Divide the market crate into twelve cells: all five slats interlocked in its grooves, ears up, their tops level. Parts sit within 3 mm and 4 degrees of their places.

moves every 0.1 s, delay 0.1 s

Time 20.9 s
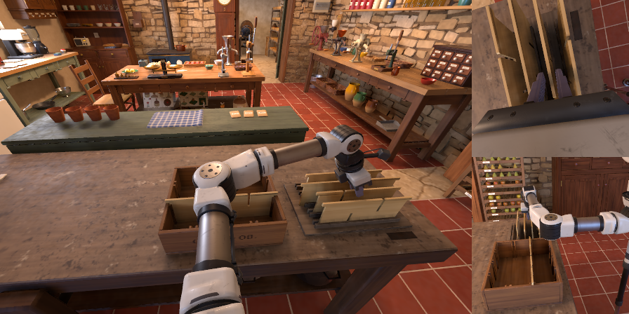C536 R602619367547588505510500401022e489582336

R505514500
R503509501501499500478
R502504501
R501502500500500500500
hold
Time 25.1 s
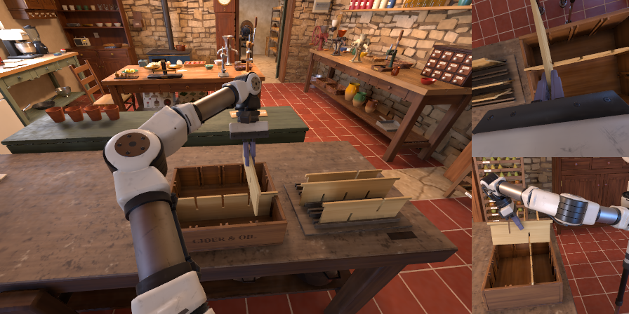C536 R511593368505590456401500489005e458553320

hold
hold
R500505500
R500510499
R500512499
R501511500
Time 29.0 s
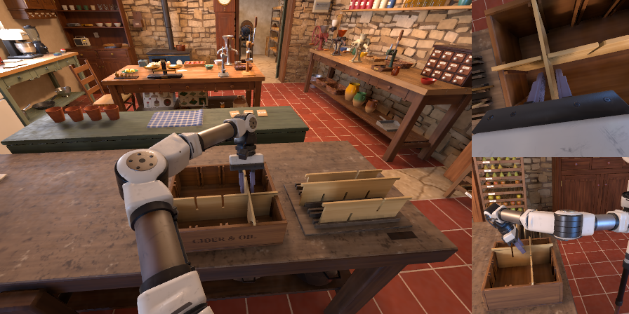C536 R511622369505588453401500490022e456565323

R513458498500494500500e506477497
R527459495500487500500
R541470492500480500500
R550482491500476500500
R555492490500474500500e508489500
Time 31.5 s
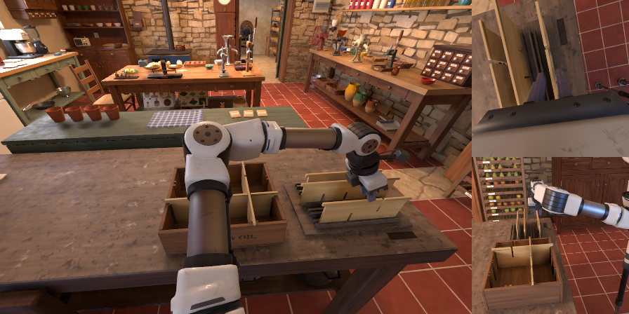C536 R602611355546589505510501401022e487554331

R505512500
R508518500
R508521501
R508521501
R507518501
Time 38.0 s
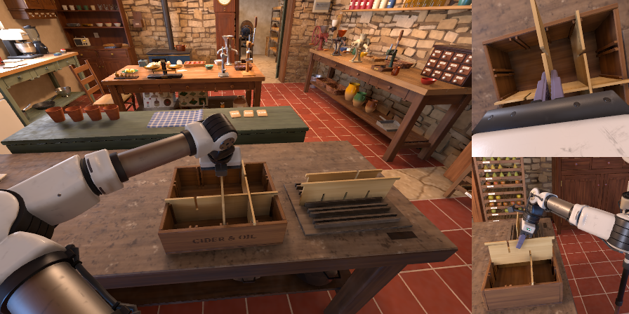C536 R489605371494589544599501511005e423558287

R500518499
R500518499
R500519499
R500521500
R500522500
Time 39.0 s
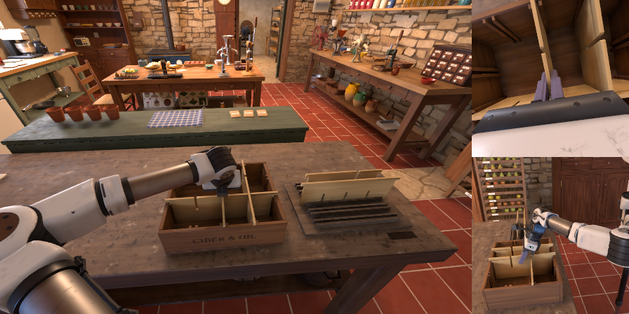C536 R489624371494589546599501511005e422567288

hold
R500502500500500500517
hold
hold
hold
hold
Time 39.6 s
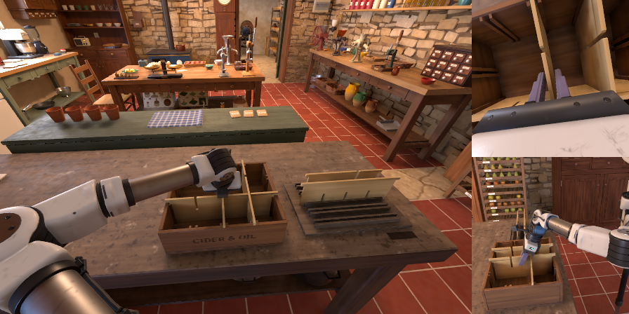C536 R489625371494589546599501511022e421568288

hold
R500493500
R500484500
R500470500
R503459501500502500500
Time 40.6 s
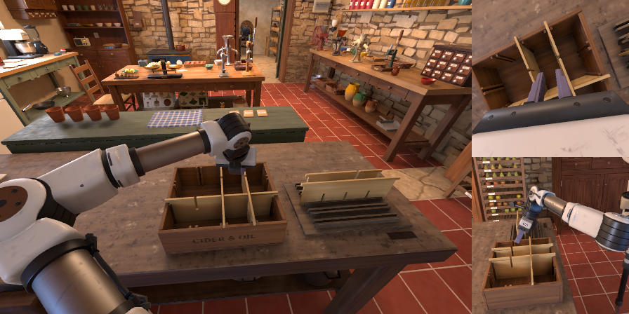C536 R505603374505589546599501487022e427558294

R565497510501526499500
R565499510501526499500
R565499510501527499500
R564500510501527499500
R564500509501526499500
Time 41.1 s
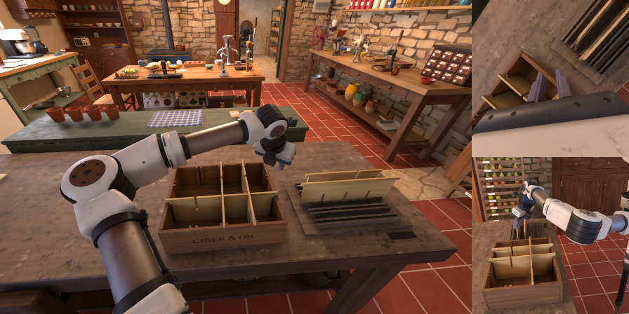C536 R539602380526588539582501443022e443561312

R564501509501526499500e543515531
R564502509501526499500e546517529
R563503509501526499500
R562504508501526499500
R561507508501526499500
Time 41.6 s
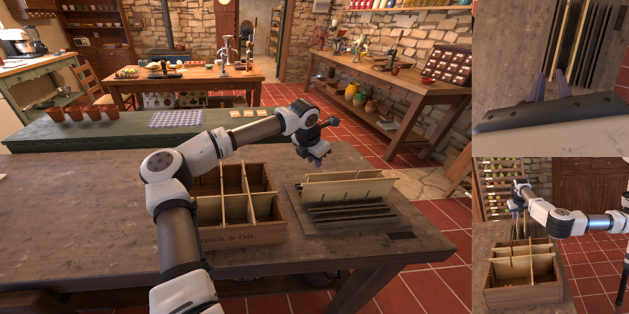C536 R572603385543587523547500412022e466568328

R557511507500524499500
R547514506500520499500
R535515505501515499500
R522513503501509500500
R512511502500505500500
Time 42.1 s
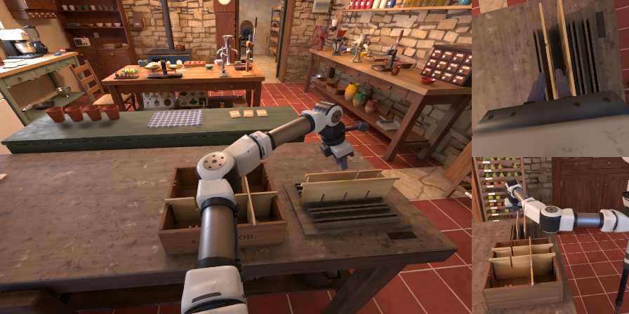C536 R597609388549587506512500401022e494576336

R504507501
hold
hold
hold
R502505501
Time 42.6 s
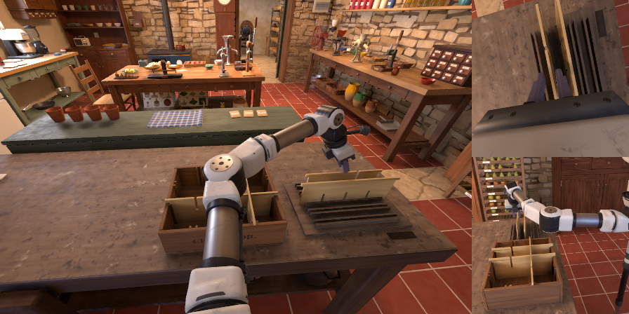C536 R598611389549587505510500401022e495577336

R505511501
R508518501
R508521501
R508521501
R508518501
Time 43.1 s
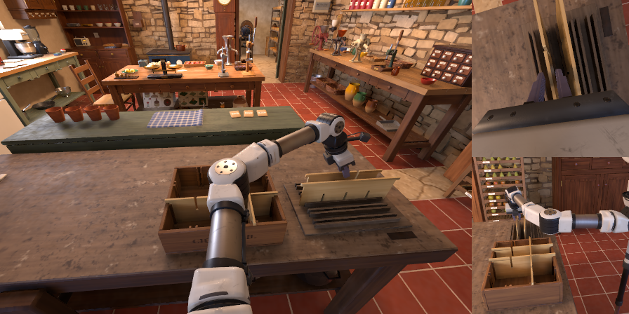C536 R601618389549587505510500401022e498580336

R506513500
R503508500501500500478
R502504500
R501503500
hold
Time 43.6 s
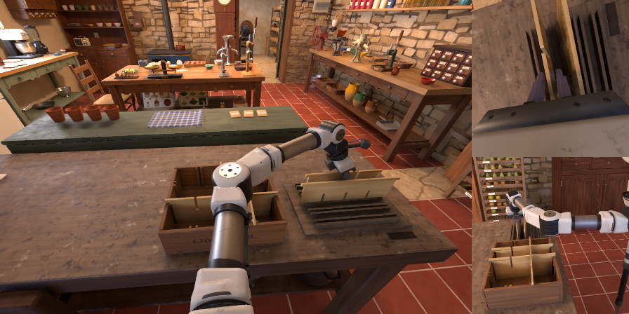C536 R603624389549587506510501401022e500583336

hold
hold
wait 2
R500493500
R500485500
R500470500
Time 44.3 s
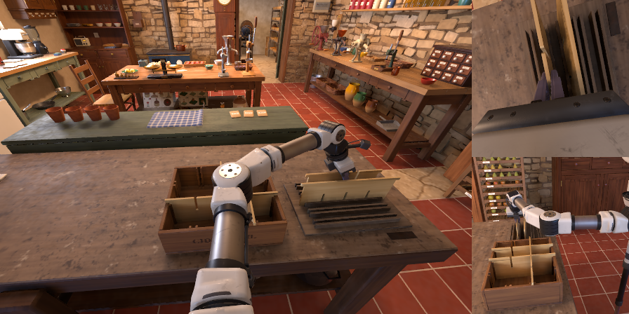C536 R603623389549587506510501401005e500583336

R500458500
R500448500
R499444500500499500500
R492445499500497500500
R482451498500494500500
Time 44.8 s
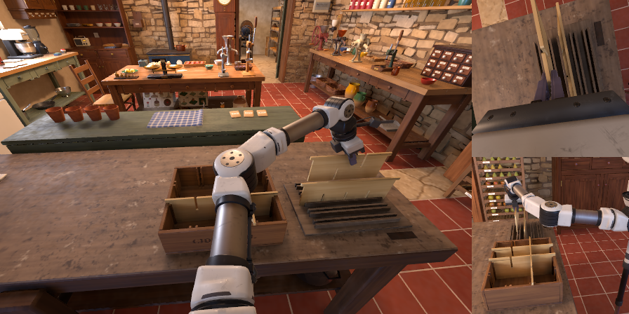C536 R603599389549587506511501401005e502568335

R465466496500488500500
R451480494500483500500
R441491494499481500500
R440496493499481500500e441495487
R440499493499480501500e445497484
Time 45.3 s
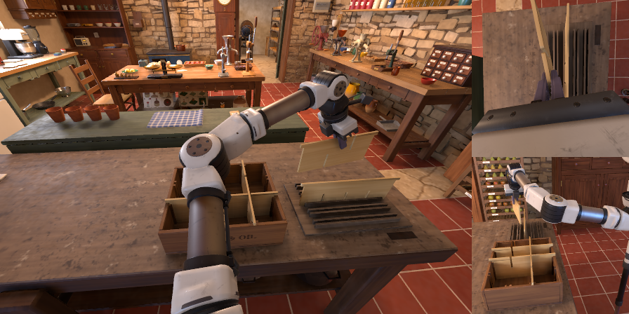C536 R584586387547587517533501406005e483562332

R440500492499480501500e447495480
R439500492499480501500
R439501493499480501500
R439501493499480500500
R439501492499480500500
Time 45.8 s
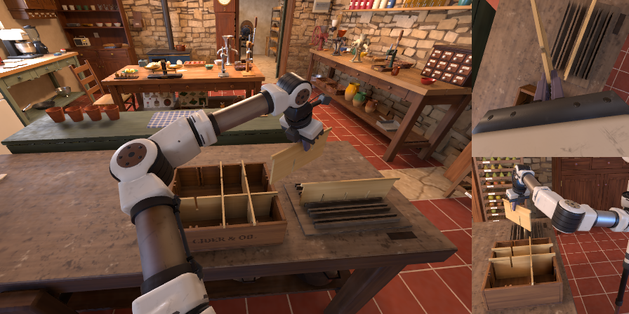C536 R553586382537587532564501423005e456559321

R439500492499480501500
R440500492499480501500
R440500492499480501500
R439501491500480500500
R439501491500481500500
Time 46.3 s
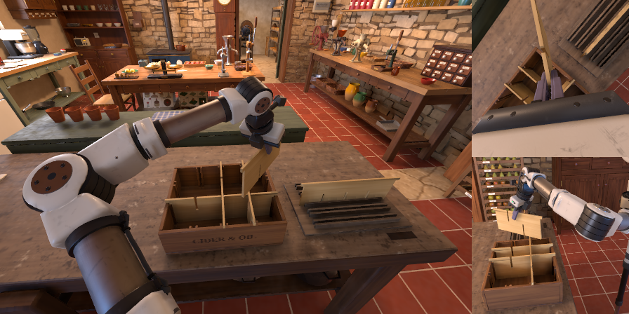C536 R522586378523588542587501451005e436556304

R439501491499480500500
R439502492499480501500
R440504491499480501500e480502466
R441506491499481500500
R444508491499482500500
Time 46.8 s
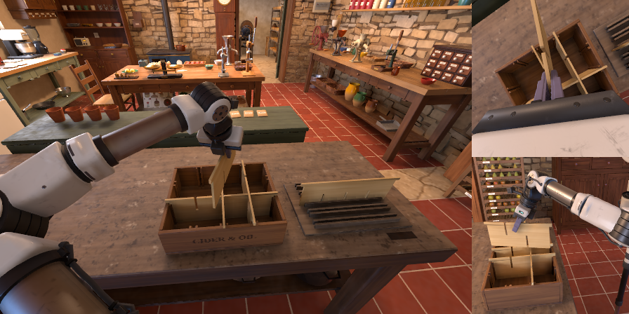C536 R491588373507588547599501484005e423555284

R453510493499485500500
R464512494500488501500
R477511496500492501500
R487509498500496500500
R494505499500498500500
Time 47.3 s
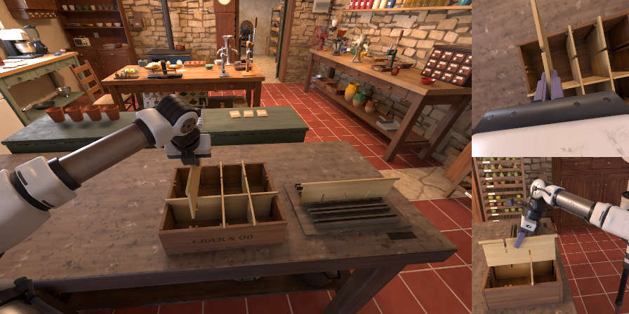C536 R469593369495588546600501509005e417557272

R498502500
hold
hold
hold
R500505500499500500500
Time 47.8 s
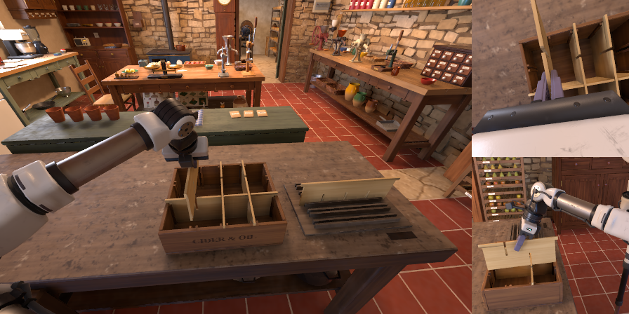C536 R467594369494588546599501511005e417558271

R500510500
R500512500
R500511500
R500509500499500500500
R501507501
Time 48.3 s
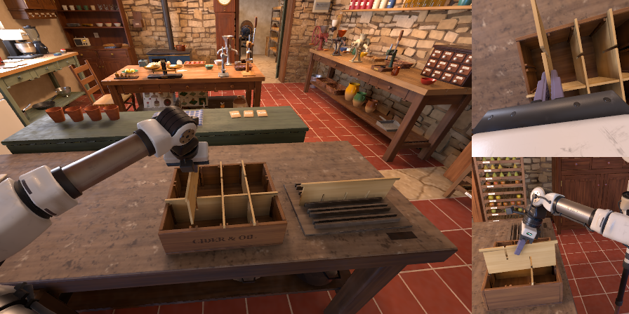C536 R467599369494589545599501511005e416560271

R500506502
R500506502
R500507500502500500500
R500509499503500500500
R500513498503500500500
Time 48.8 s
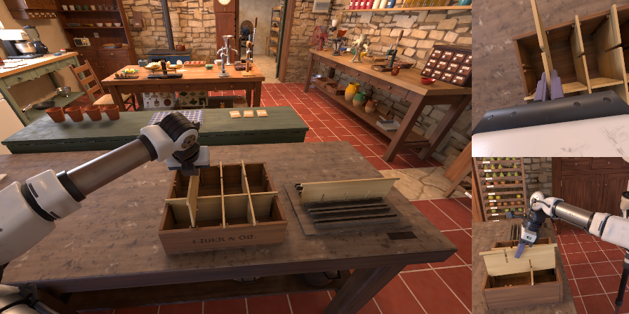C536 R467603369494588547599501511005e416562271

R500517498502500500500
R500518498502500500500
R500517499
R500518499
R500520500
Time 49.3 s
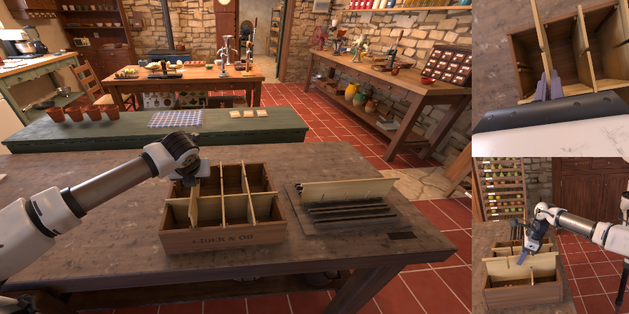C536 R467611369494587549599501511005e414566270

R500522500
R500522500
R500521499
R500518499
R500513500
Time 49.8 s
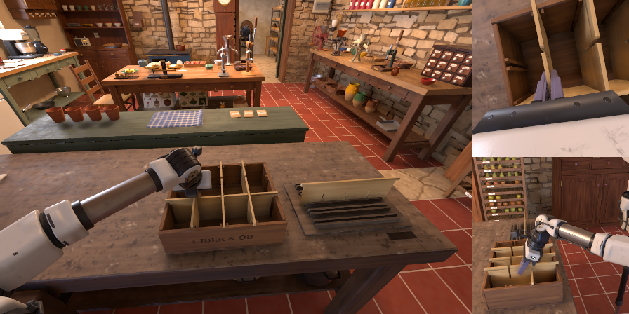C536 R467623369494587549599501511005e414571270

R500509500
R500504500
hold
hold
R500502500500500500517
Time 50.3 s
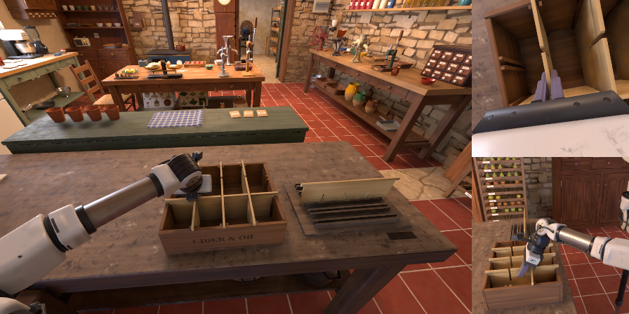C536 R467625369494587549599501511005e413574270

hold
hold
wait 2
R500499500
hold
hold
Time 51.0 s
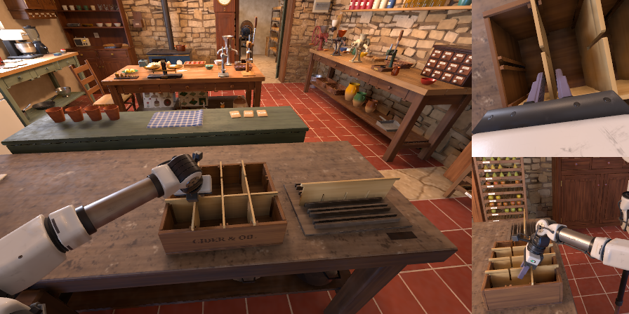C536 R467626369494587549599501511022e413574270

hold
R500494500
R500486500
R500474500
R502464500
R513459501499505500500
R527460503499510500500
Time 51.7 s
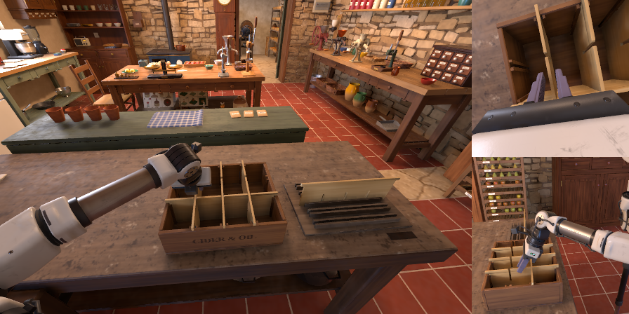C536 R467616369494587549599501511022e414569270

R540471504500515500500
R549483504500518500500
R553492503500519500500
R554495504500520500500
R554498503500520500500
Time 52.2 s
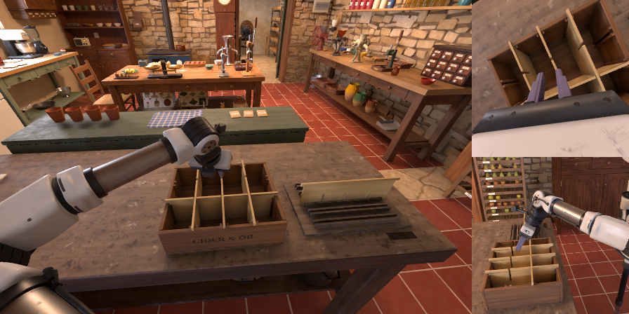C536 R488603370506587549599501485022e419563280

R553499503500520499500
R553500503500519499500
R553500503500519500500
R553500503500519500500
R553500503500520500500
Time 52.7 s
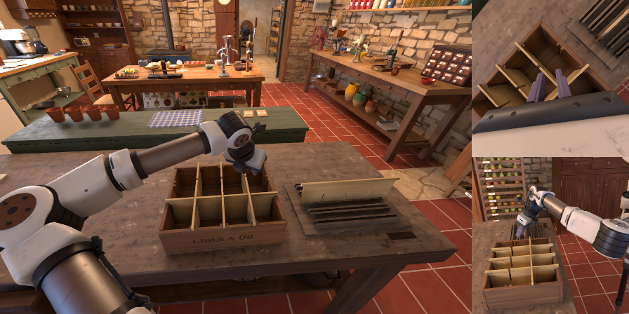C536 R516602373523587543588501452022e428564297

R553500503500520500500
R553500502500520500500
R553500502500519499500
R552501502500519499500
R552502502500519500500
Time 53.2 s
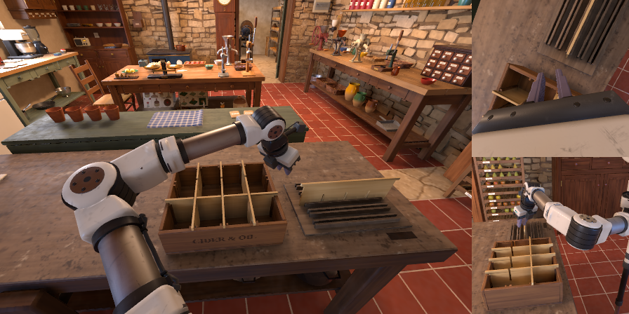C536 R543602374536588532565500424022e443566314

R552503501500520500500
R552504502500520500500
R551505502500519500500
R550507502501518500500
R547510501501517499500
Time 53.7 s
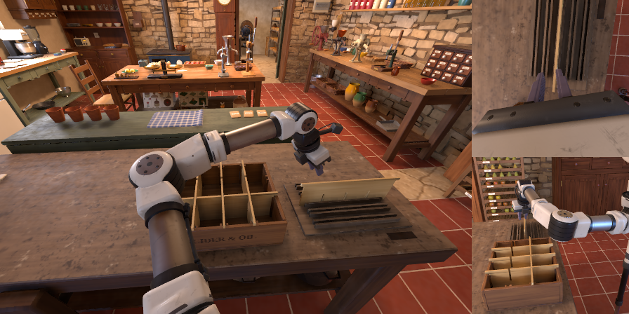C536 R570604376545588517535500406022e464569328

R539513501500515499500
R530514501500512500500
R519513501500507500500
R510510500501503500500
R504506500
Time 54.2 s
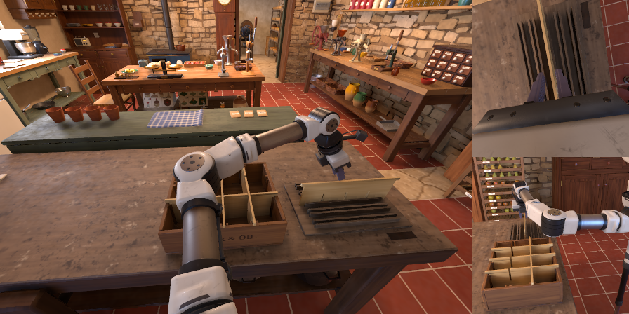C536 R588610376548588505511500401022e481574334

hold
hold
hold
R502505500
R504511500e503510501
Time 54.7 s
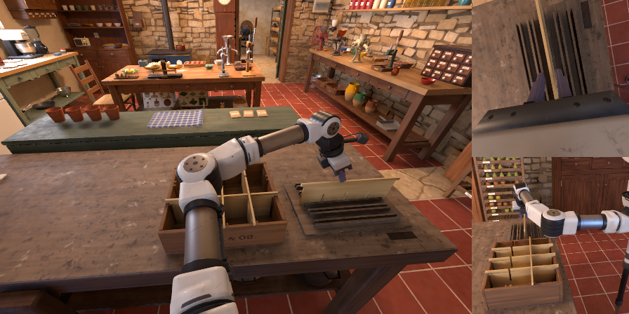C536 R589612377548588506511501401022e481575334

R507518500e506513502
R508521501
R509521501
R508519501500501500500
R506513500
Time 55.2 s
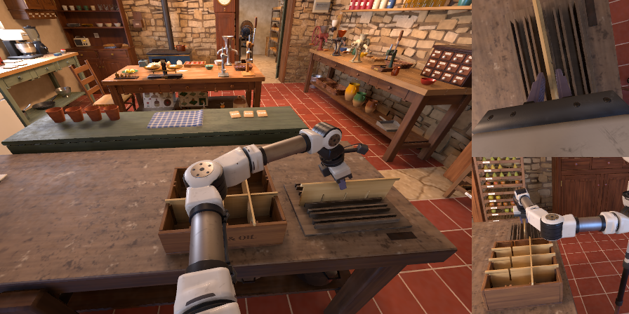C536 R593621377548588506511501401022e484581335

R503509500500500500478
R501504500
R501502501
hold
hold
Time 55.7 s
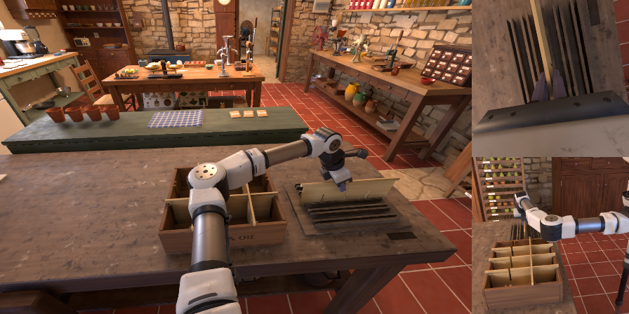C536 R595625377548588505510500401006e486583335

hold
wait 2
R500495500
R500487500
R500474500
R500463499
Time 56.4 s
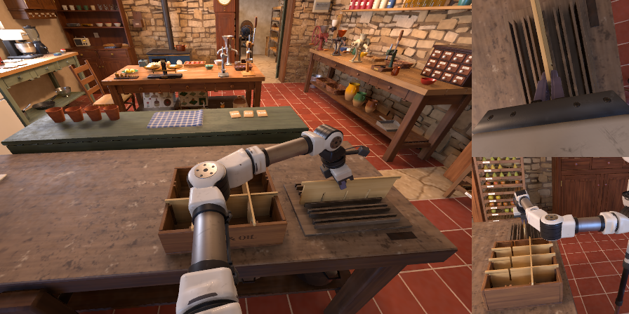C536 R595621377548588505510500401005e486581335

R500454499
R498448500
R490448501
R479452501
R465463502
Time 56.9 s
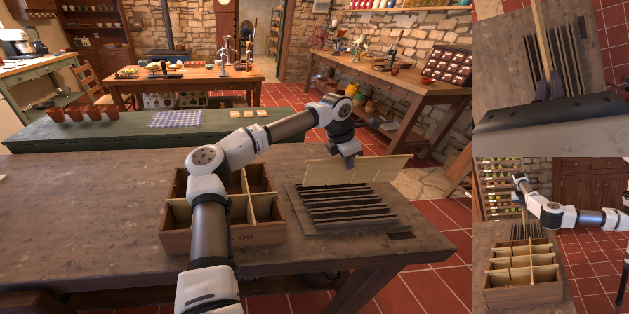C536 R592597377548588505510501401005e487570335

R455474502
R448484503
R446491502
R445496502
R445499502499500501500
